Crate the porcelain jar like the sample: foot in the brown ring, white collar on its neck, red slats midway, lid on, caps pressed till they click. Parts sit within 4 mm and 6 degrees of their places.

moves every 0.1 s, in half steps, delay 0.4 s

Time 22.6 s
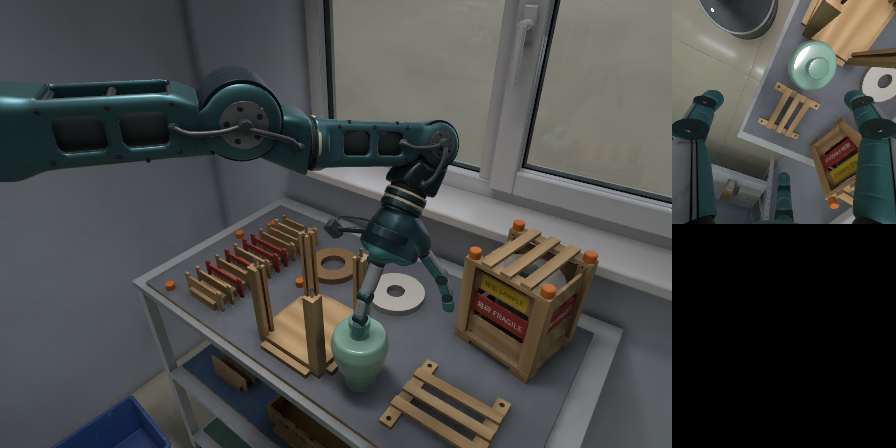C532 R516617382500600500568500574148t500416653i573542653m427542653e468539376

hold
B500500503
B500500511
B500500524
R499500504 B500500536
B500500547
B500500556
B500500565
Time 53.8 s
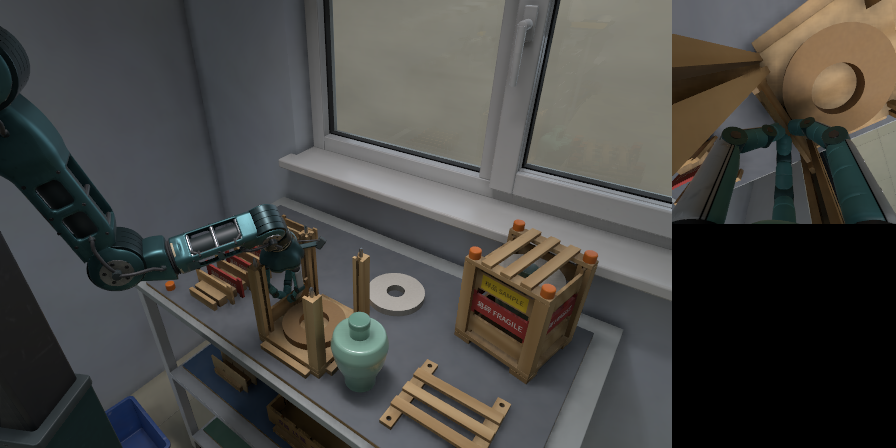C532 R464670448499600499481499402003t500492649i512507652m494503649e399612408

hold
R500494500t500503500i498499500m503498500
R500470500t500504498i495497498m505497498
R499440502t500502500i498499500m502499500
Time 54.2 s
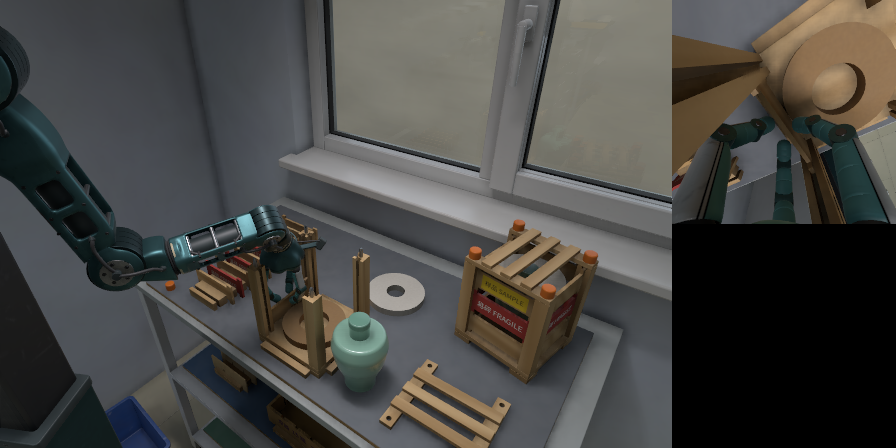C532 R464670448499600499481499402026t500478653i518510653m481511653e399612408

R496412505501492498500
R489398516501480498500
R467410540501454498500
R447436568498430499500
R436466592498416499500
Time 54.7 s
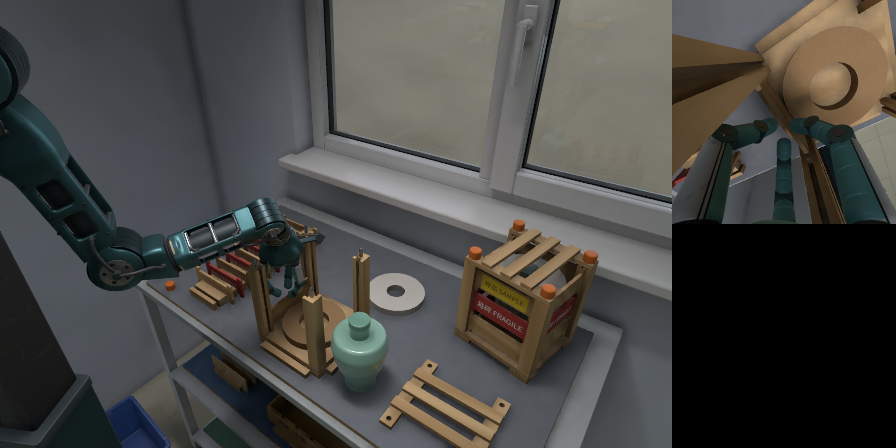C532 R464664448500600499481499402019t500482652i515509652m485509652e399612408

R439490609499412502500
R446514620499414504500
R458528623501416504500
R465538621501420504500
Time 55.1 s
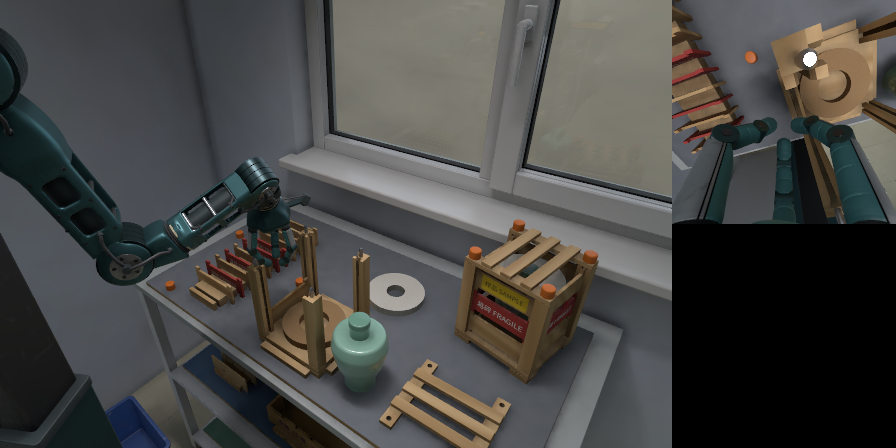C532 R457646456502600500511499401021t500481653i516509653m484509652e402610412

R469542614501424504500
R474544597501432502500
R479540577502440501500
R484536554502450501500
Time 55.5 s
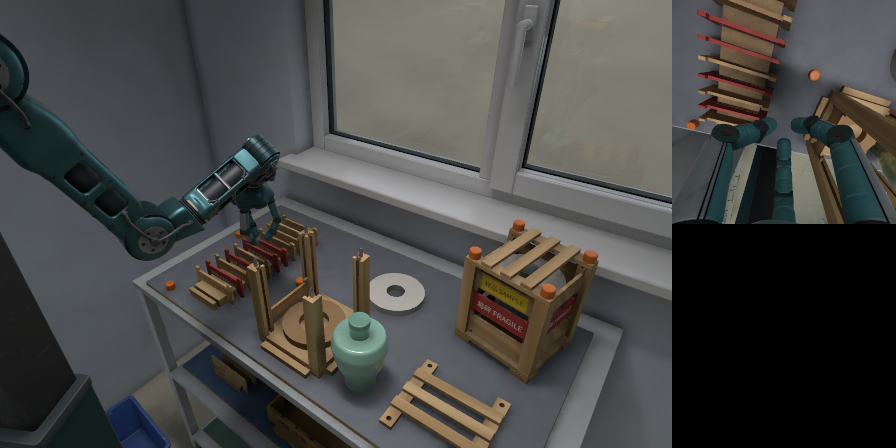C532 R446647479501600499566498425021t500481653i516509653m484509652e408606425

R490528535502462501500
R495516517502478501500
hold
hold
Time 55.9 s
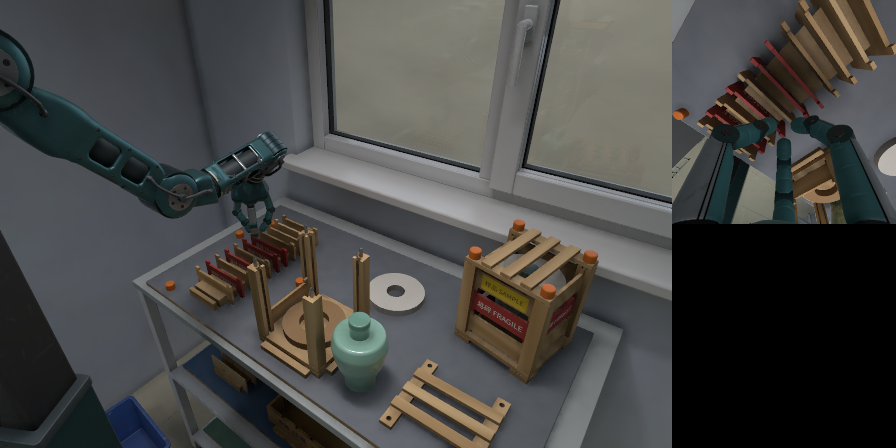C532 R441656499500600499594500465021t500481653i516509653m484509652e415595443

hold
R498504499
R498518499e499520498
R500532500e499536498
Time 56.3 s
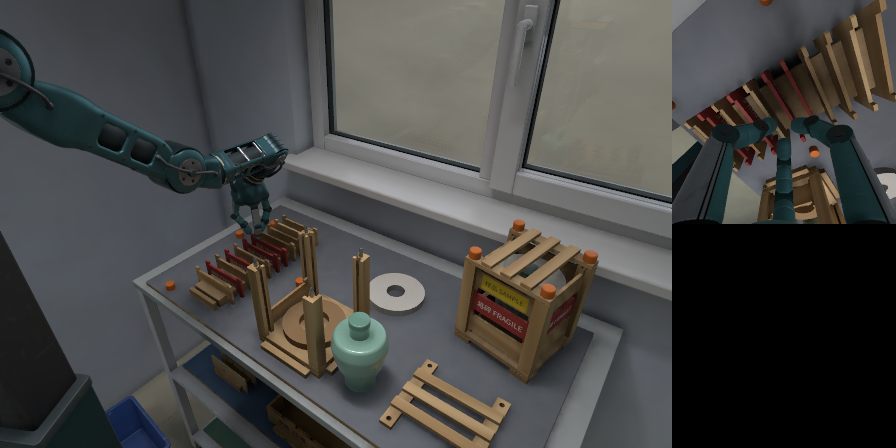C532 R439660504500600500598500483021t500481653i516509653m484509652e417588450

R500538500e499544498
R502530501e500532500
Re500516500
hold
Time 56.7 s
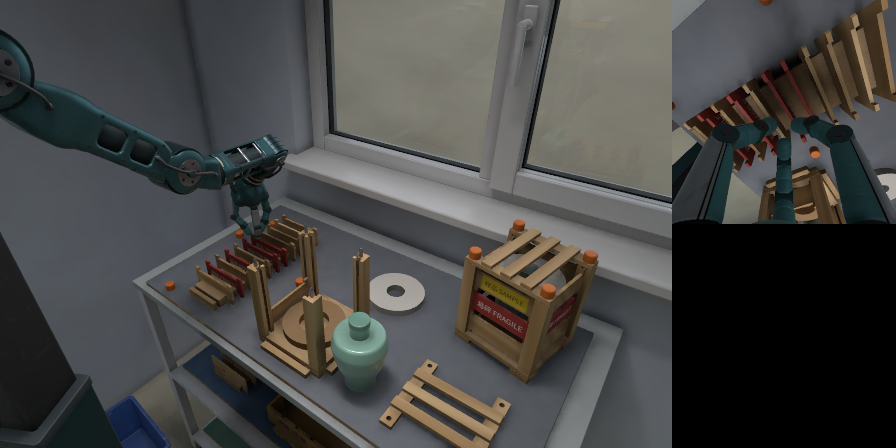C532 R439661504500600500598500482021t500481653i516509653m484509652e417589450

hold
hold
hold
R500514500
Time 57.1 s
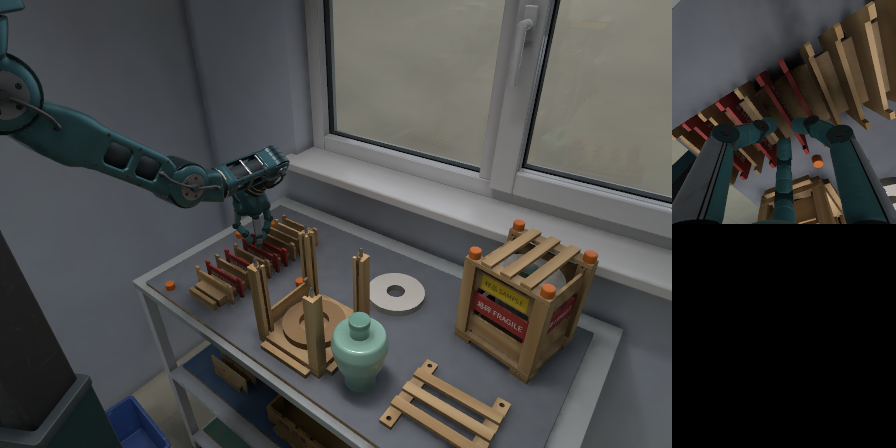C532 R439668504500600500598500482021t500481653i516509653m484509652e417596450

R498528499
R498534499
R499534502t500503500i497498500m502499500
R501530502t500506500i495497500m504498500
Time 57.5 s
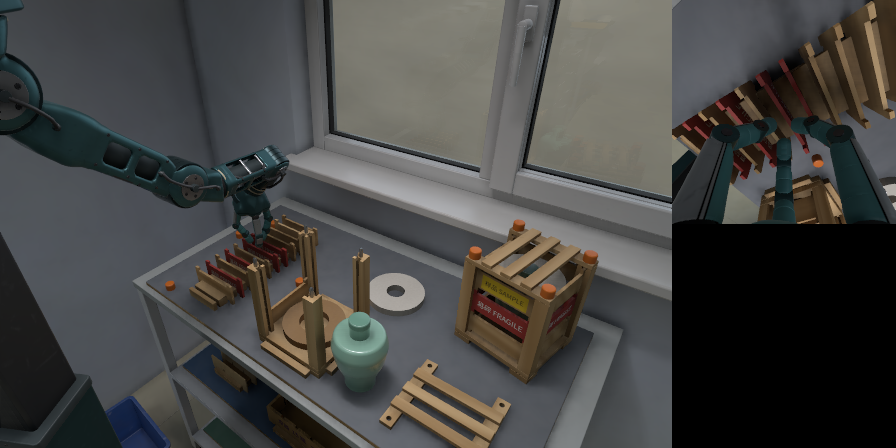C532 R439668504500600500598500482021t500481653i516509653m484509652e417596450

R500524500
R500514500t500506500i495497500m504497500
Ri499500500m504497500
Rt500506497i493496496m506496496
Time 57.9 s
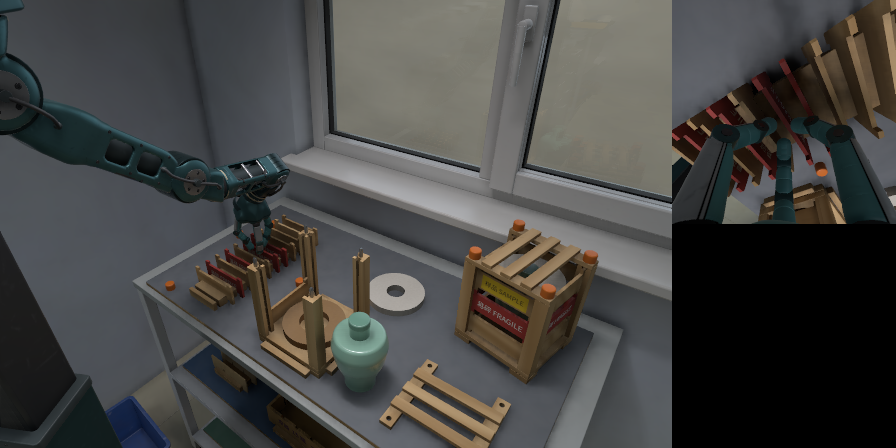C532 R439674504500600500598500482020t500482653i516509653m484509652e419593452

Rt500514491i481489487m518490488
Rt500519488i474485481m522487483
Rt500515491i477487484m518490487
Ri476486483m517490487
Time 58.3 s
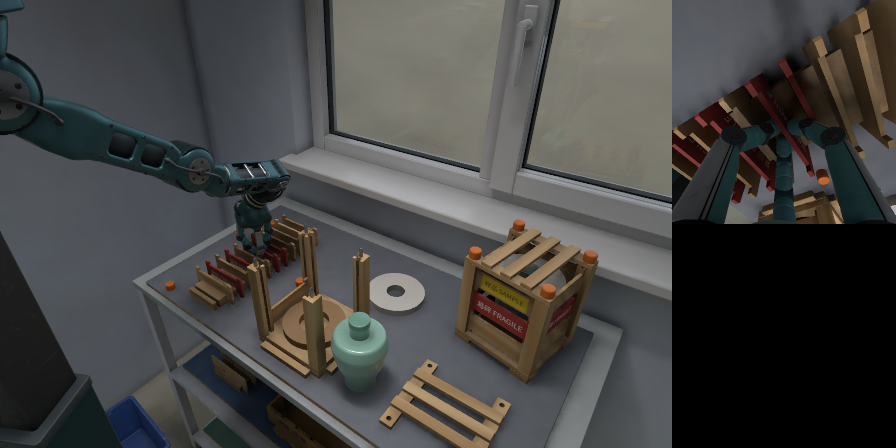C532 R439677504500600500598500482010t500488653i512507653m488507653e421590454

Rt500513492
Rt500511493i479488486m514492490
R501490498t500508495i482490489m511494493e500490500
R501476498e500474500
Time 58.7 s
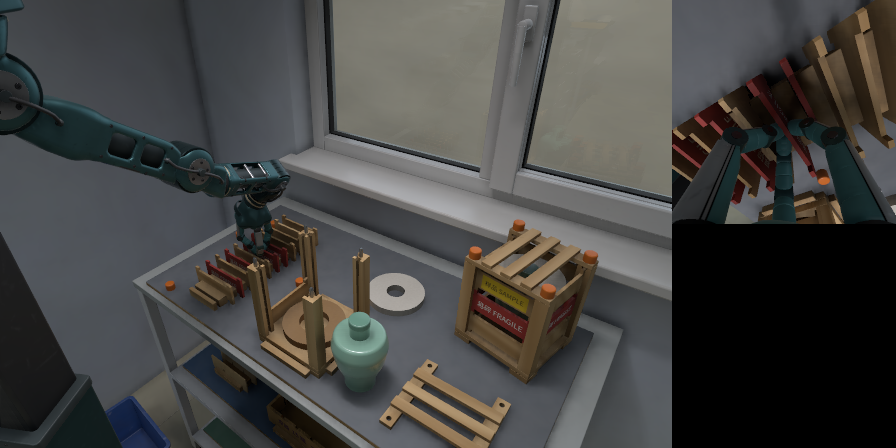C532 R439677504500600500598500482002t500493650i511507652m494504649e420590454

R500462500e500460500
R498462499e499462502
R498474499e500474500
hold
hold
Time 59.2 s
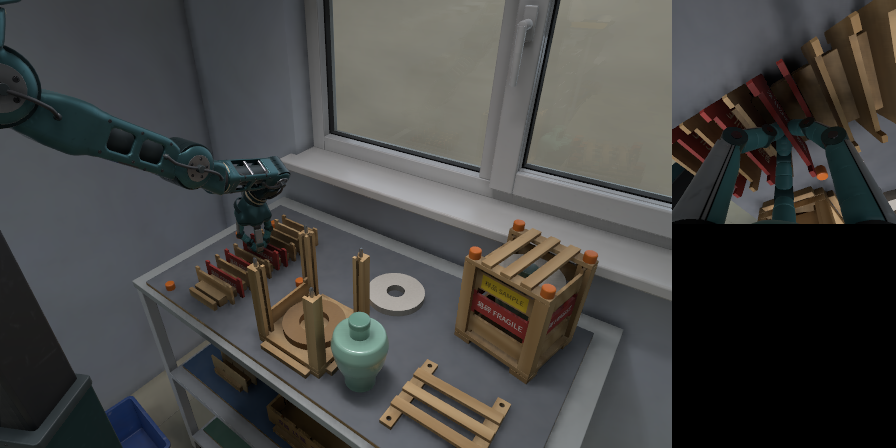C532 R439673504500600500598500482002t500493650i512507653m494504649e420586454

hold
R504486501500502500500
R507470496498506499500
R514452487498516499500
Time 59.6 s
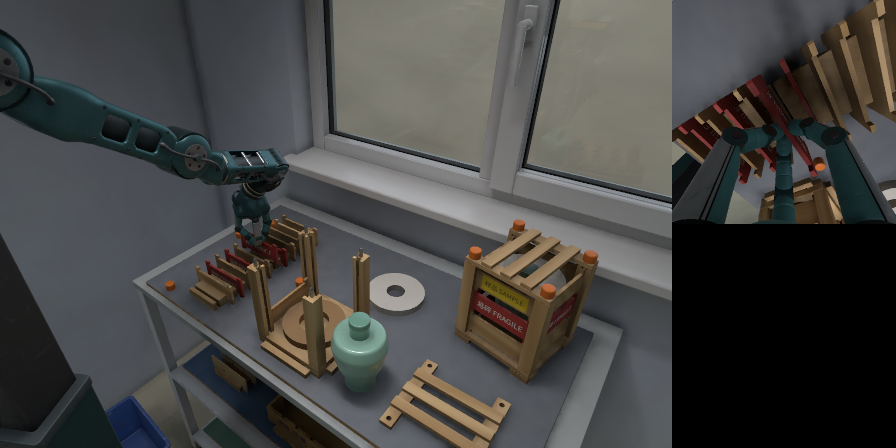C532 R439670504500600500598500482002t500493650i512507653m494504649e420582454

R519440478499526498500t500510495i481489488m512493492
R524430461501536498500t500511493i478487485m515492489
R526424447502546499500t500513492i476486483m517490488
R528422433502550501500t500514491i475485482m518490486
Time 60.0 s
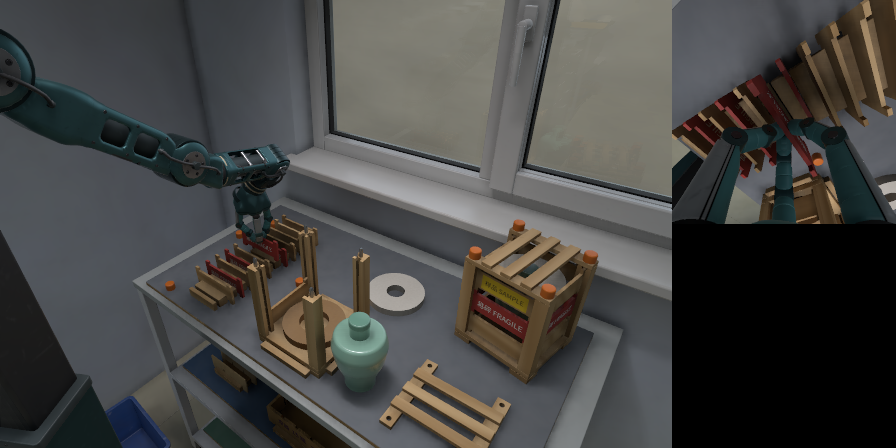C532 R440666503500600499598500479002t500493650i512507653m494504649e419585452

R529424423502552501500
R531428415502554499500
R532432413502558499500
R532434411504560499500
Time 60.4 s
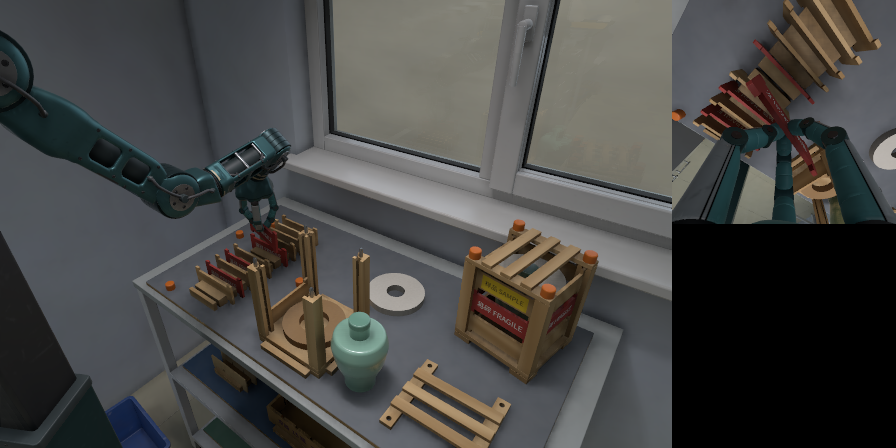C532 R445651495501600500588499453002t500493650i512507652m494504649e415596440

R535434410504562499500t500514491i474485481m519489486
R533436410505564497500
R532440413505564497500
R529446421504562499500
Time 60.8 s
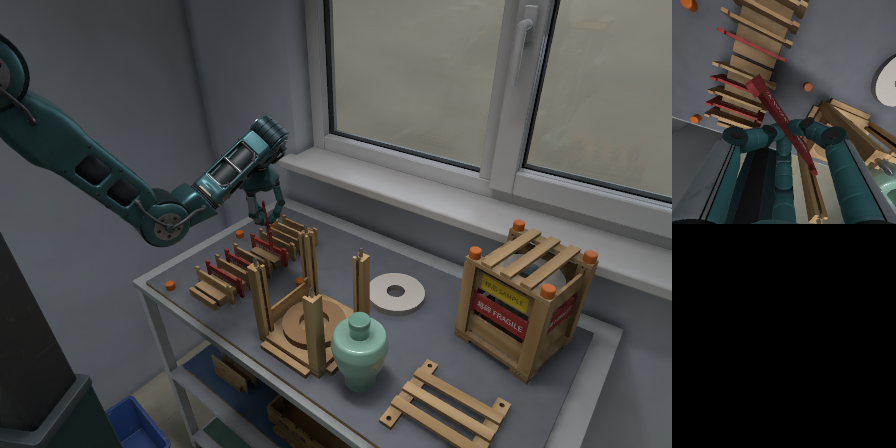C532 R452636478502600502564500423002t500493650i512507652m494504649e413603428

R528452431502558501500
R523466444501552502500
R519480458501548502500
R513492470499536502500t500512493i477487484m516491489
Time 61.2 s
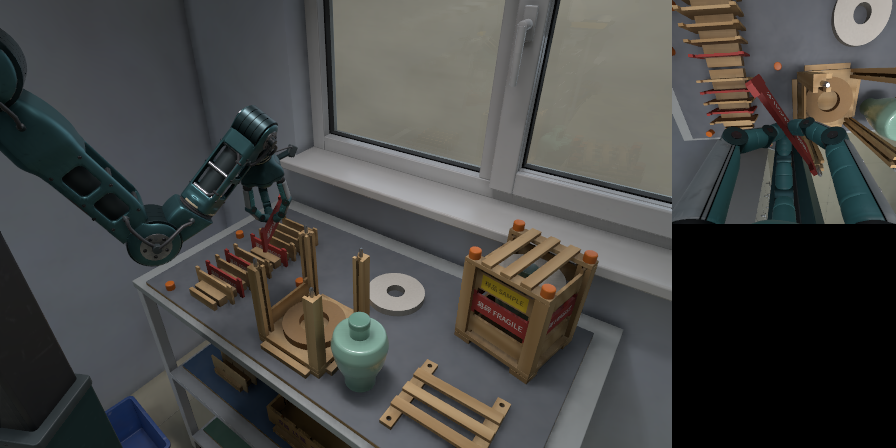C532 R458623460505600505524504403002t500493650i512507652m494504649e412606418

Rt500509495i481489488m512493492
hold
hold
Rt500509495
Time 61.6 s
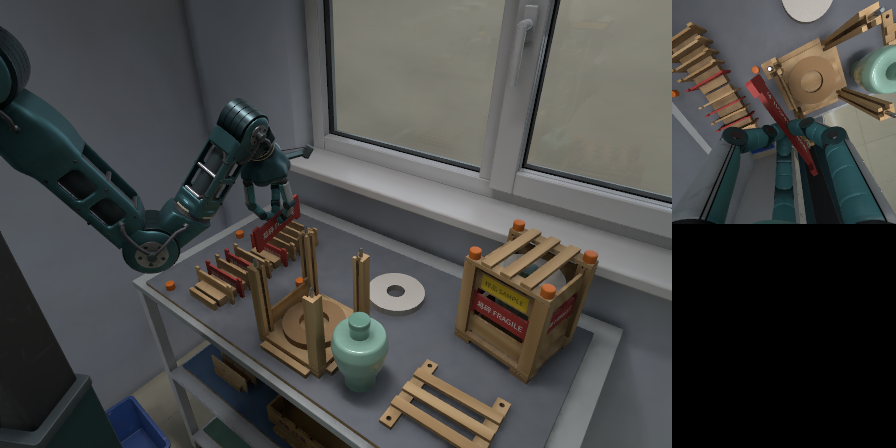C532 R463617449506600505487506401002t500493650i512507652m494504649e413606413

R500506500498502499500
R501518498496504499500
R499528498496502499500
R498530499
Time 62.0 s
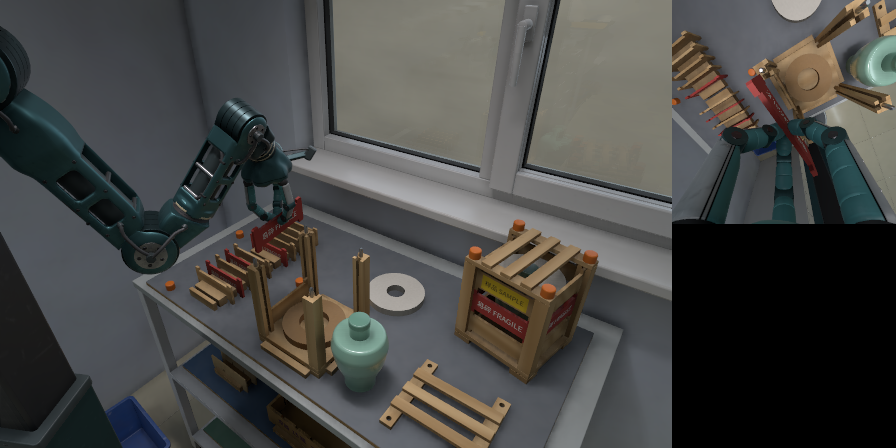C532 R463617448506600504483505402002t500493650i512507653m494504649e413607413

R499528502498500499500m511494492
R501524502
R501518502498500501500
R502516501494500507500
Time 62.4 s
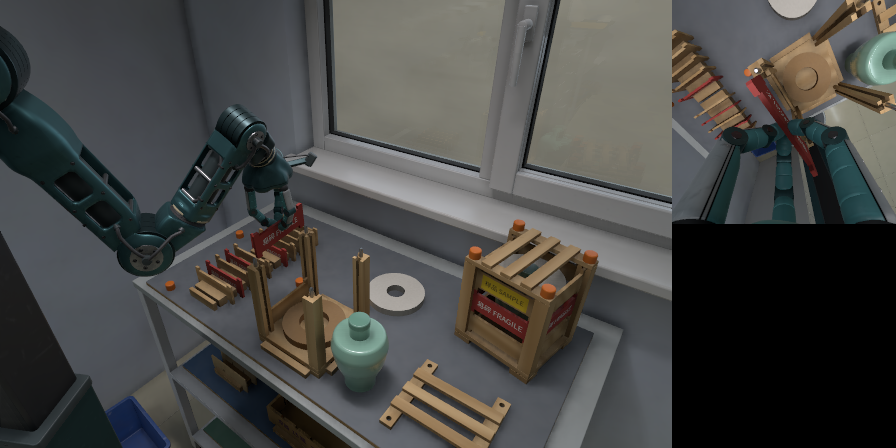C532 R463621447506600502482503402002t500493650i512507653m494504649e411607412

R502520501493500508500
R501530502496500507500
R501550502498500506500t500510494i480488486m513492491
R499578502501500504500t500509495i481489488m512493492
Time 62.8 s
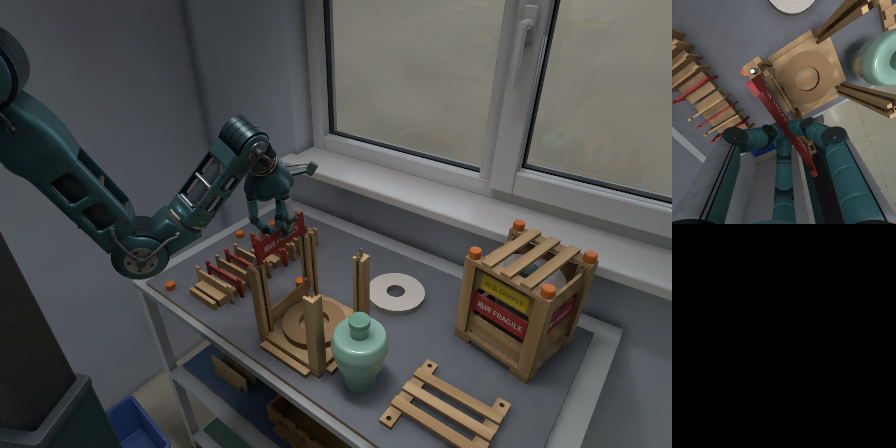C532 R463625448505600500482501402002t500493650i512507652m494504649e408608412

R499598502503500503500
R498606499t500511493i478487485m514492490
R498588499t500513492i476486483m517490488
R500556500t500515491i474485481m519489486
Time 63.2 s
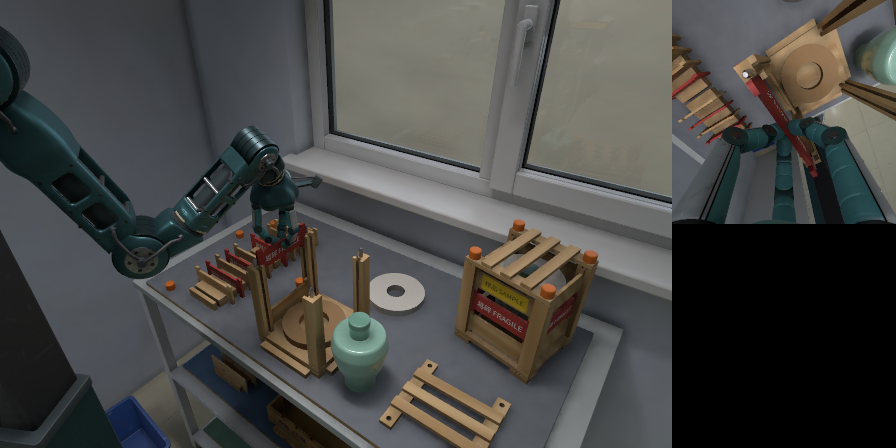C532 R464634448500600497482497402002t500493650i512507652m494504649e408608412

R499530502t500512492i476486483m516491488
R500514500t500502497i487493491m506497495
R500508500t500491502i501501499m493504502
Rt500487503i506503500m489507504
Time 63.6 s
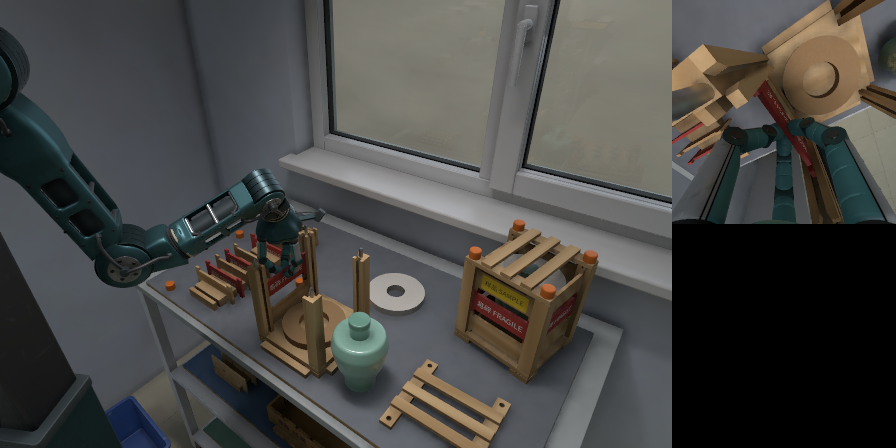C532 R464653448499600498482498402002t500493650i512507652m494503649e402611409

Rt500487503i506504500m487507504
Ri505503501
Rt500498501i502501501m497502501
Rt500501500
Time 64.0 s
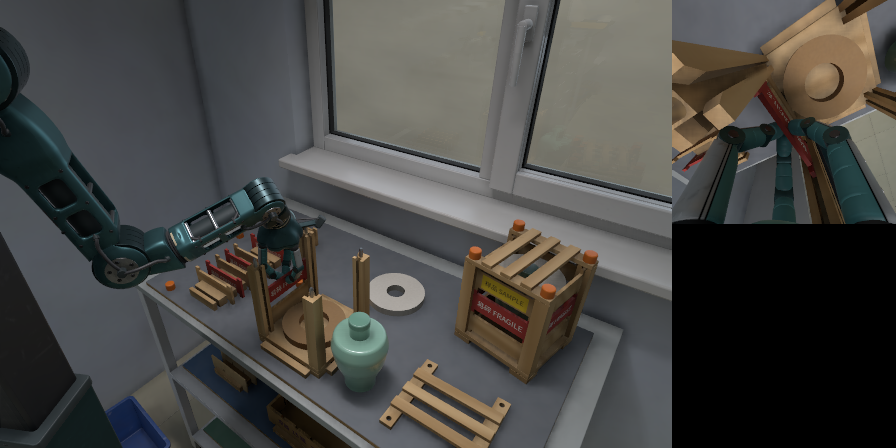C532 R464656448499600499482498402008t500489650i513507652m491505649e401611409

Rm501499500
R498486499t500503499i497498499m503498499
R498460501t500506498i493496497m507496497
R493452508495482494500t500502500i497498499m503498499
R482466518487452486500t500499501i501501501m500500501
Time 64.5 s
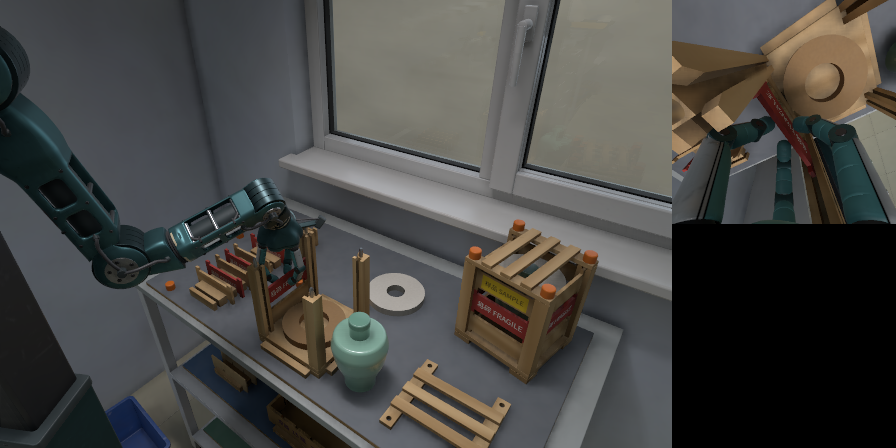C532 R464656448499600499482499402025t500479653i518510653m481511653e401611409

R472486525483430480500
R465500527483422480500m498501501
R464512525484420483500
R465520521484420485500
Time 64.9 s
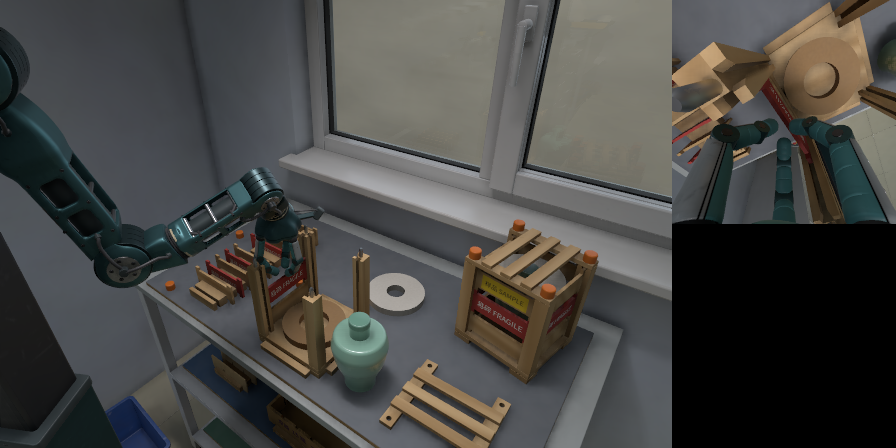C532 R463650449501600498486498401015t500484651i513508651m486508651e401611410

R465524519486420485500
R468526518488420484500
R470528518488420484500
R472530519488420484500
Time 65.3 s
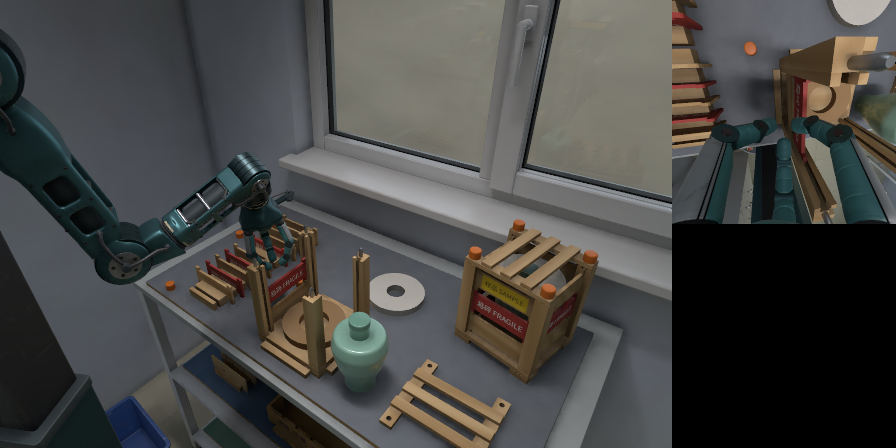C532 R457649454518598491537484408021t500481653i516509653m484509653e399611412

R472530517489420482500
R473530515489420480500
R473526515489420480500
R473524513487420480500
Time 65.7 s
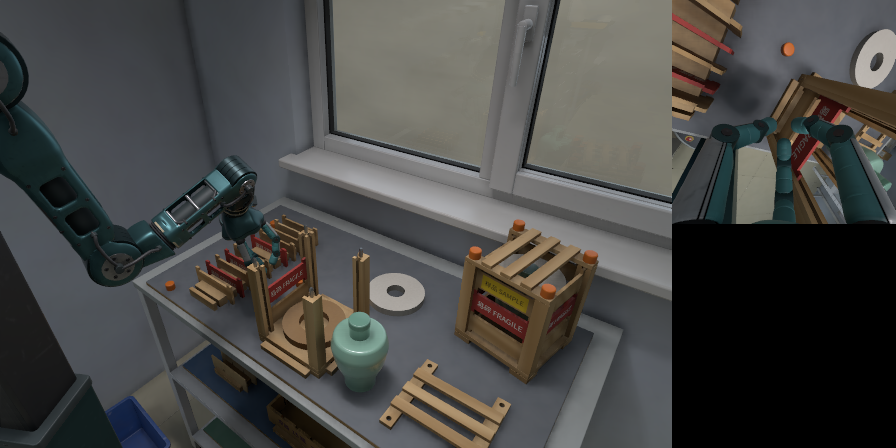C532 R451654458534594497578470445021t500481653i516509653m484509653e394612412

R476520512487420482500
R476518512486420483500
R476512512486420485500
R476508512483420487500
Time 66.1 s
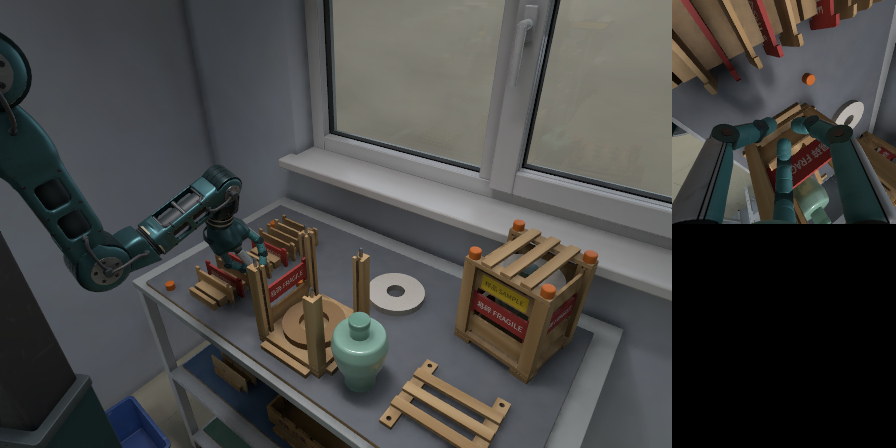C532 R445661462545588514589454505021t500481653i516509653m484509653e387613409

R476504512481420486500
R474502511479420488500
R473498513478420489500
R473496515475422493500
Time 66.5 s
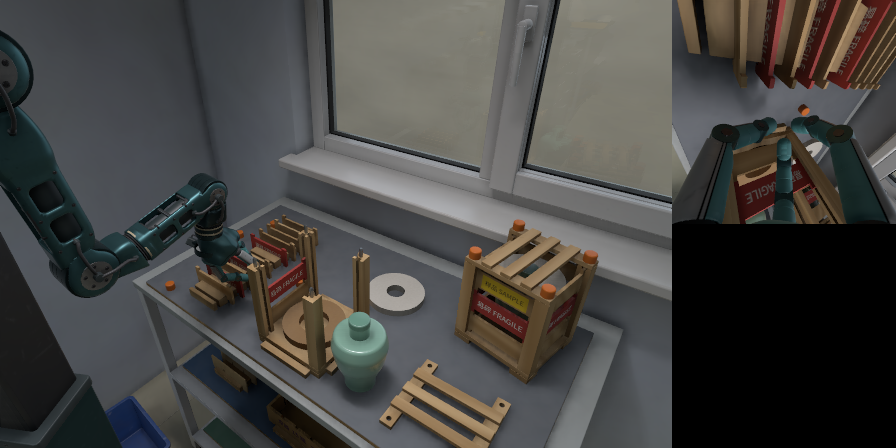C532 R440664464544585529569447550021t500481653i516509653m484509653e384614406

R470498516474422495500
R468500518473422494500
R468500518472422496500
R466502517470422497500
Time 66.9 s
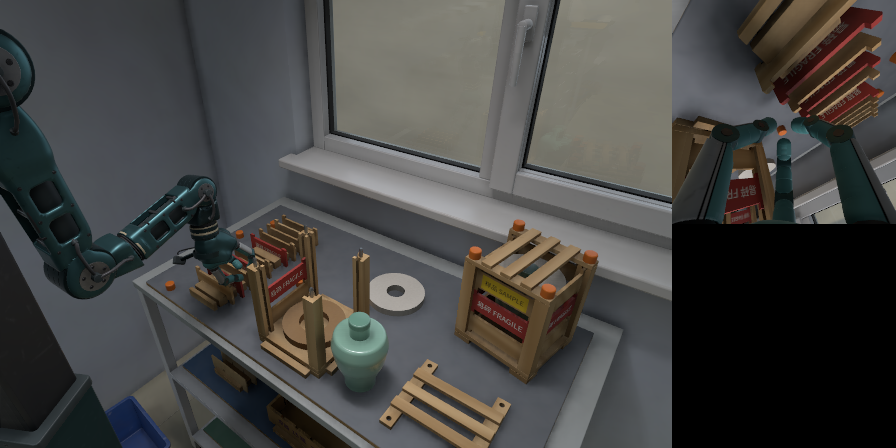C532 R435664467531587539524453585021t500481653i516509653m484509653e383614406

R466504517471422498500
R466506517474422497500
R466508517474422495500
R468510516474422495500
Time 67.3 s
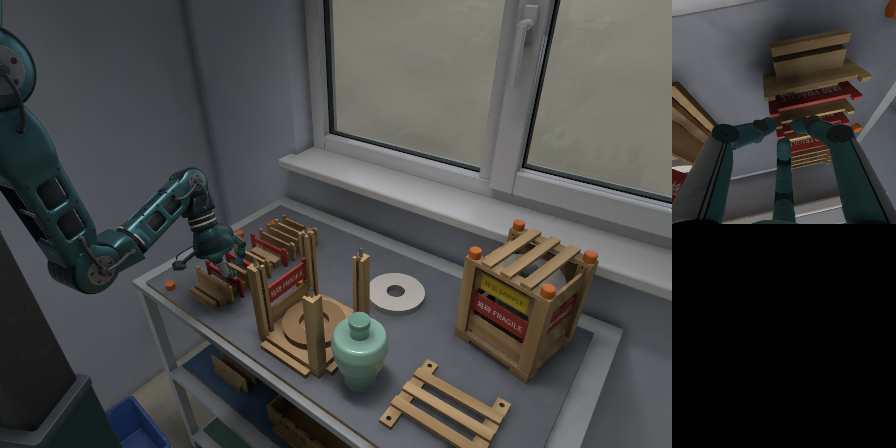C532 R428664470514593534472471591021t500481653i516509653m484509653e384614409

R471512512474422495500
R476514512474422495500
R483512510480440496500
R493506504490470497500
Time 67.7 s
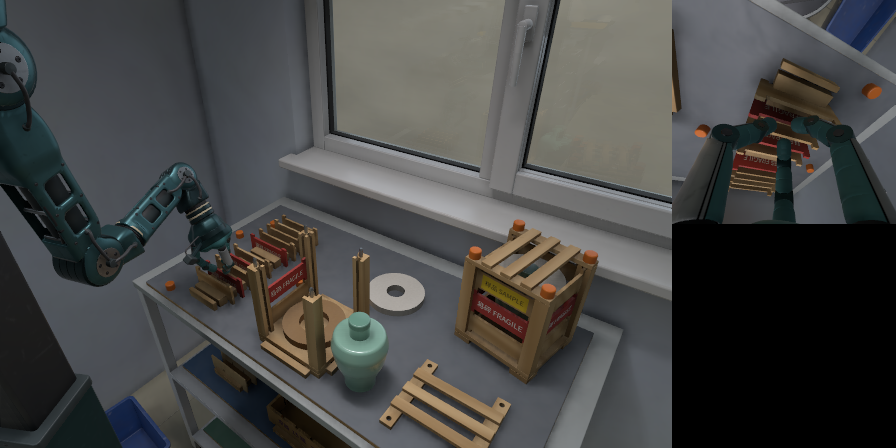C532 R420665473501598518426489566021t500481653i516509653m484509653e384613412

R498502499498492499500
hold
hold
R500514500
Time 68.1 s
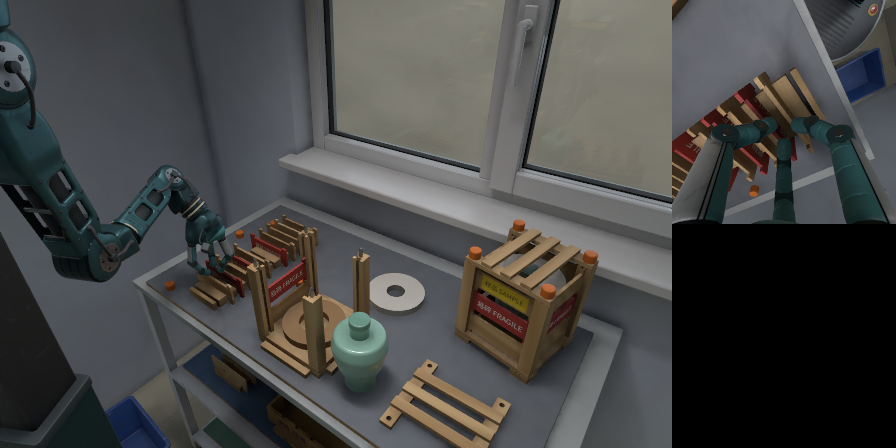C532 R415668475500600501402500521021t500481653i516509653m484509653e383613414

R500526500
R498534499
R500532500t500504500i497498500m503498500
R500530500t500506500i495497500m505497500
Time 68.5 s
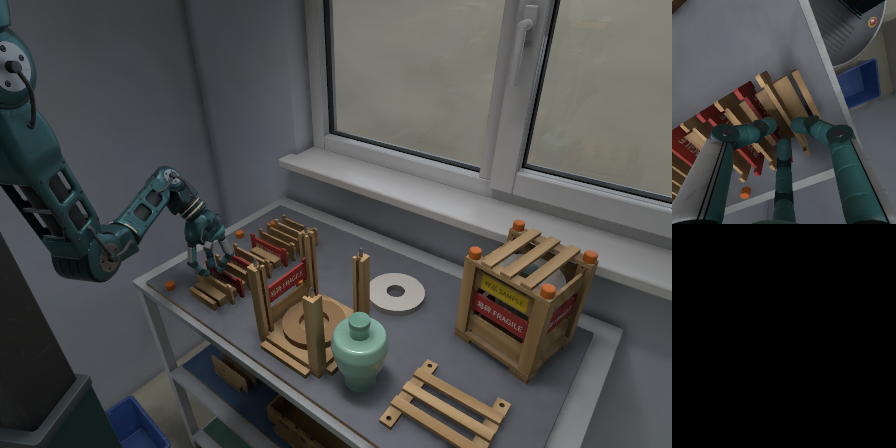C532 R415668475500600500401500517021t500481653i516509653m484509653e383613414

R500524500
R500514500t500506500i495497500m505497500
Rt500505497i493496496m507496496
R500500500t500514492i482489488m517490488
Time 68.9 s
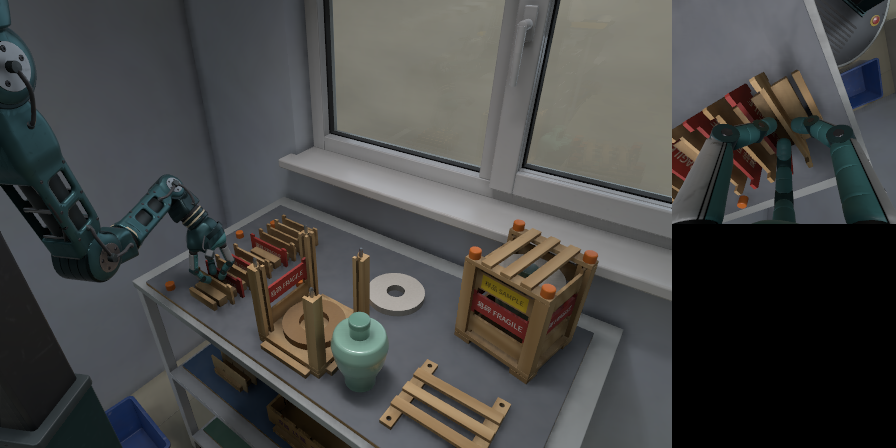C532 R415675475500600500402500517020t500482653i516509653m484509653e383613414

Rt500520487i473485479m525486480
Rt500516490i476486482m520488485
Rt500515490i474485480m520488484
Rt500515490i473484479m521488484
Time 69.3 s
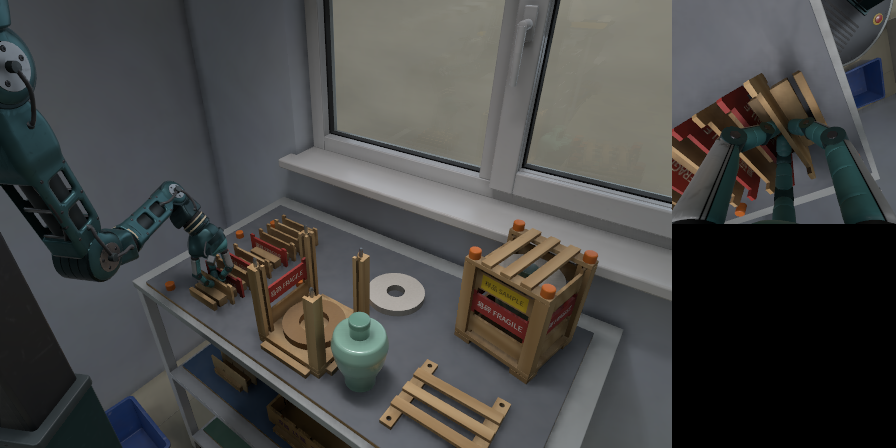C532 R415678475500600500402500517008t500488653i512507653m490506653e383613414

hold
R500496500t500516490i472484479m522487483
R500474500i472484478
R502446499
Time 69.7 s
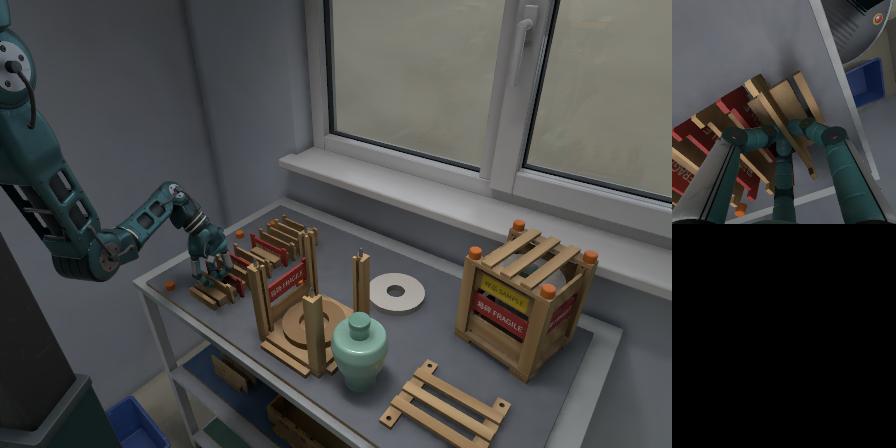C532 R415678475500600500402500518002t500493649i512507652m494504649e383613414

R517422492
R534410485498498501500
R552410480
R565416477498498499500
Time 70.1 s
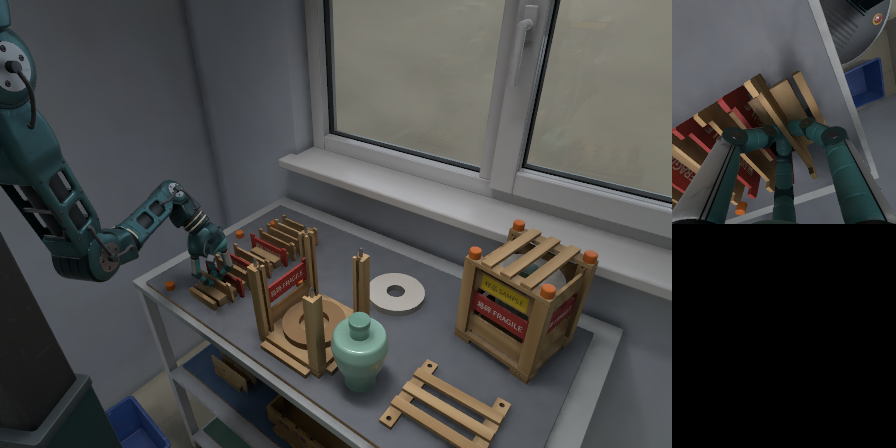C532 R415676475500600500402500518001t500493649i511507652m494503649e383613414

R572422473t500515490i473484479m521488483
R577426471497500497500
R581428472
R583432472
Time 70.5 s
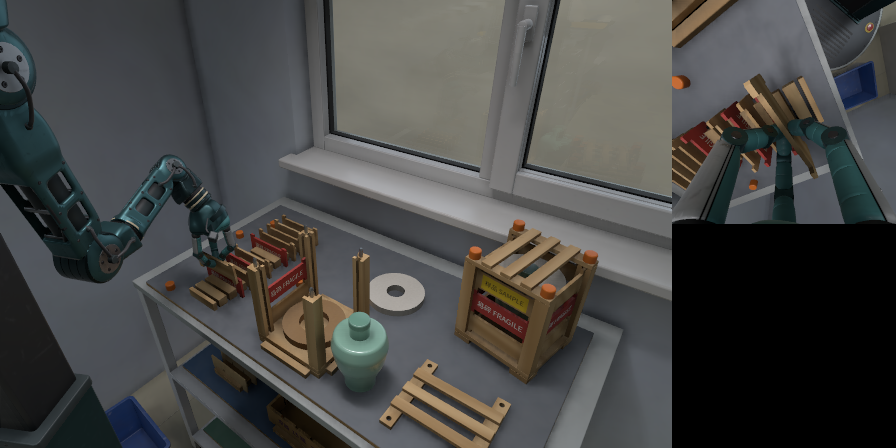C532 R421658472500600499401500517001t500493649i511507652m494503649e384613414

R586434471
R586436471497500497500
R588438471
R588440470
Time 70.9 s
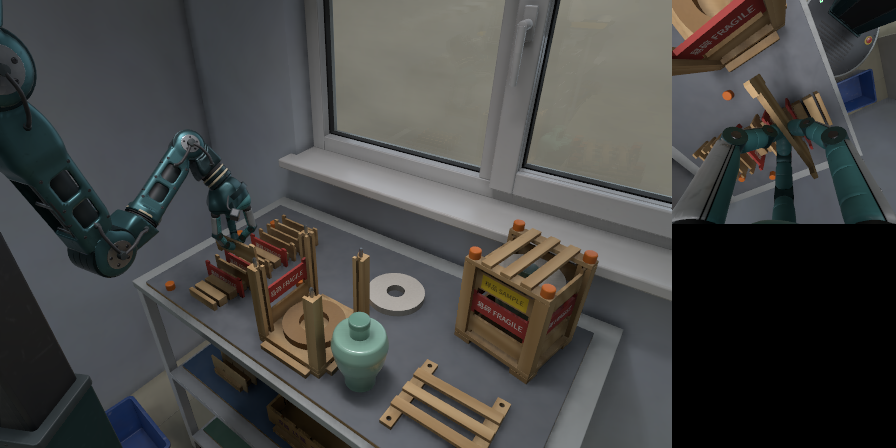C532 R437643467501600498401501516001t500493649i511507652m494503649e389612418

R590442470498500499500
R592444471
R593452473497500497500
R591460474
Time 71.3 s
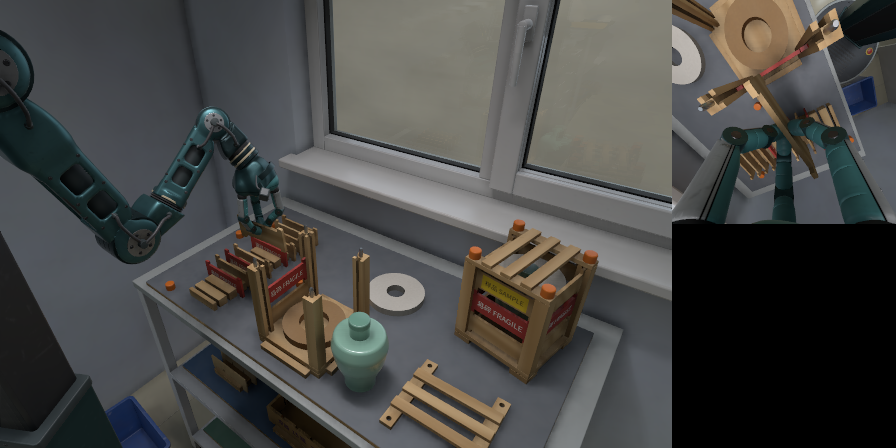C532 R455629461502600497401502516001t500493649i511507652m494503649e400608424

R583476479
R573492484499500496500
R553508490
R534516497
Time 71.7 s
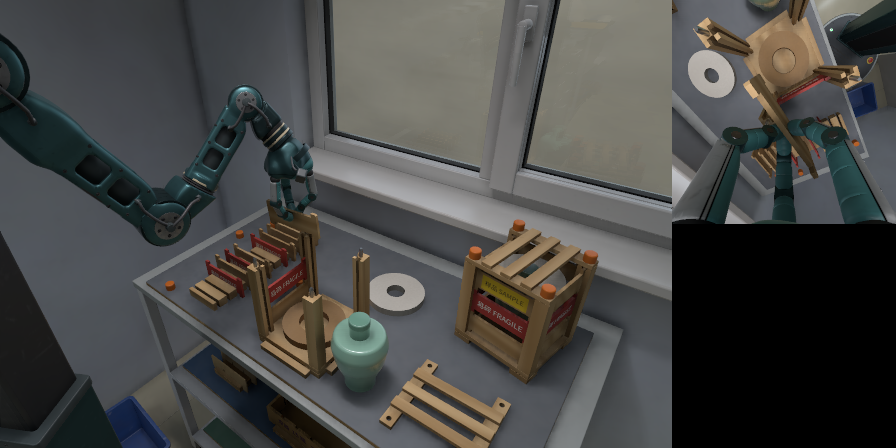C532 R474618455502600496401502516001t500493649i511507652m494503649e415602428

R515514500499502498500
hold
hold
R500498500
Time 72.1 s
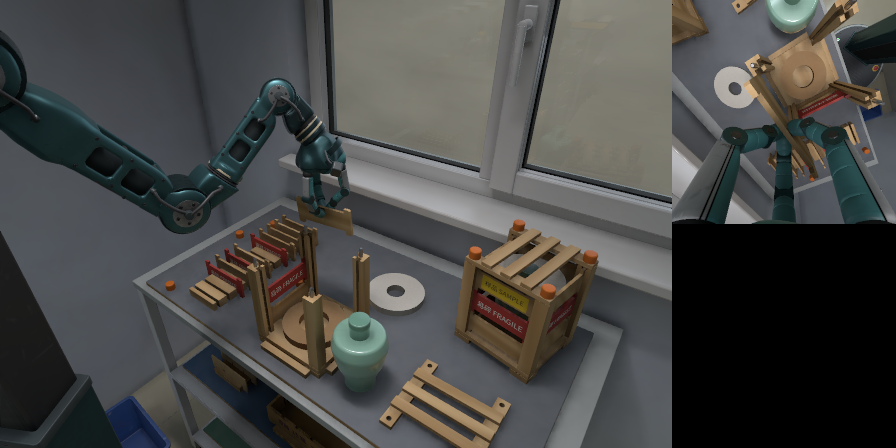C532 R490616451503600495401504516001t500493649i511507652m494503649e424597429

R500502500
R502512499501502502500
R502524499503504505500
R502528501
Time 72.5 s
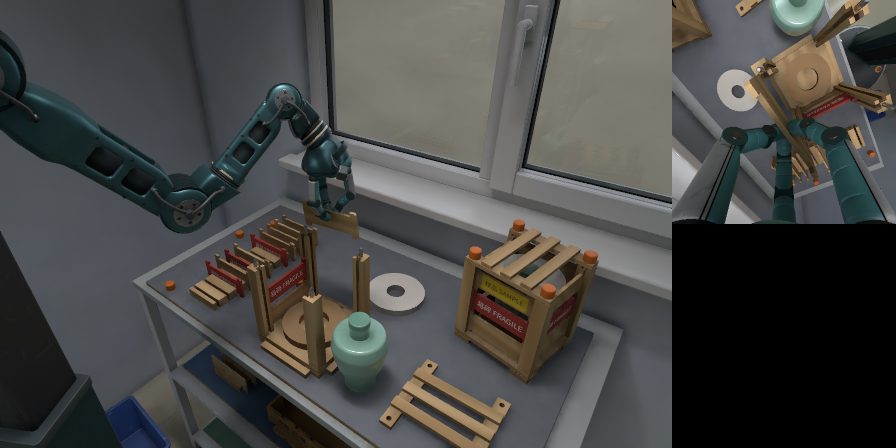C532 R491617451504600494402505517001t500493649i511507652m494503649e424596429

R500530500
R498526499
R501520498
R501518498505500506500
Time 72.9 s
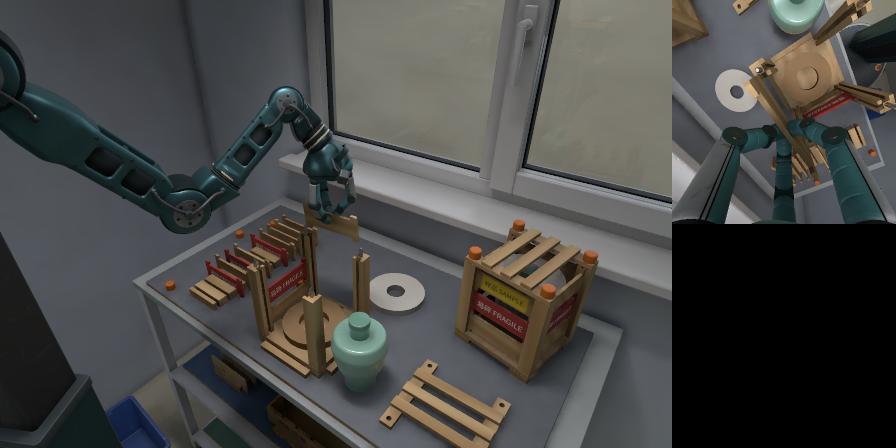C532 R492620451502600495402503518001t500493649i511507652m494503649e424597428

R501518498510500509500
R502524499508500507500
R502536499505500504500
R501558498504500499500
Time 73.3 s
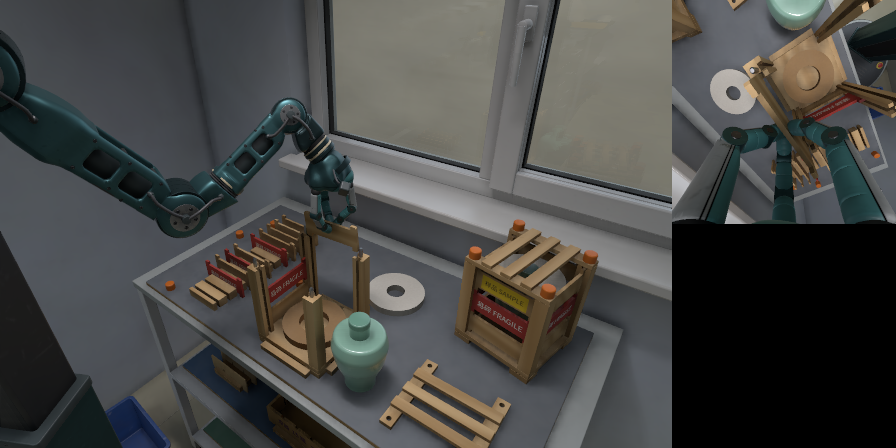C532 R492625451502600495402503519001t500493649i511507652m494503649e423598427

R500576500
R500588500
R502588501
R500590500
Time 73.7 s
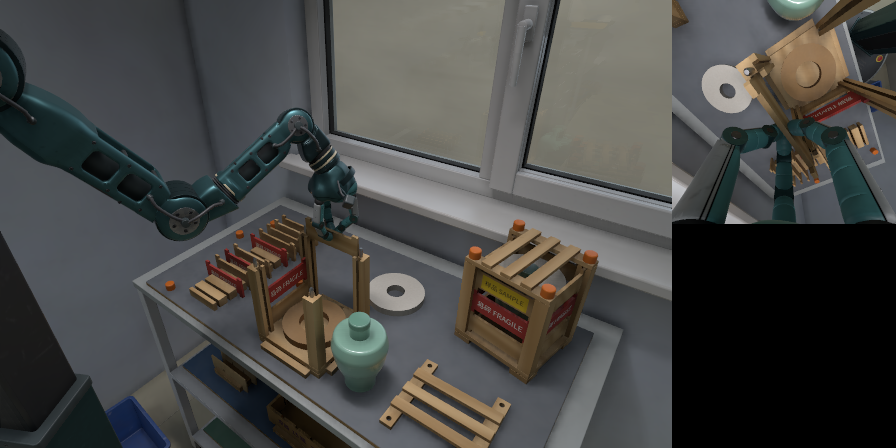C532 R492632451497600501402497519001t500493649i511507652m494503649e422599424

R500588500
R500588500
R500584500
R500562500
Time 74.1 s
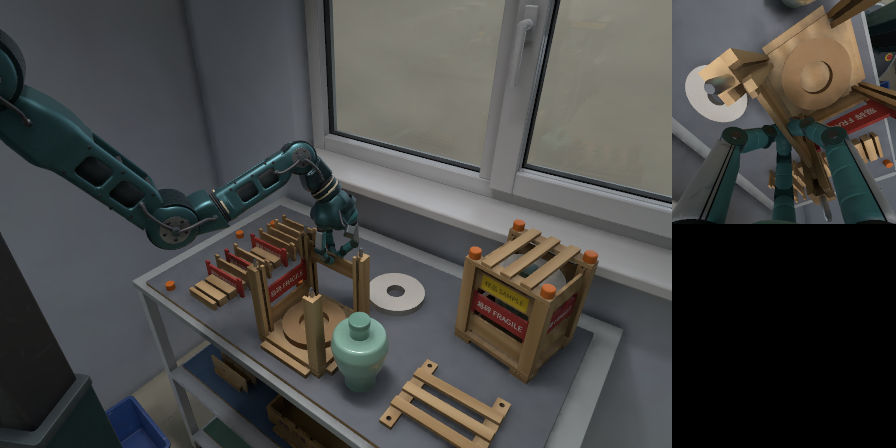C532 R493650451497600501402497519001t500493649i512507652m494503649e419602422

R500536500
R500518500t500509494i479488486m514492490
R500510500t500496500i494497495m500500499
Rt500488503i505503500m490506503
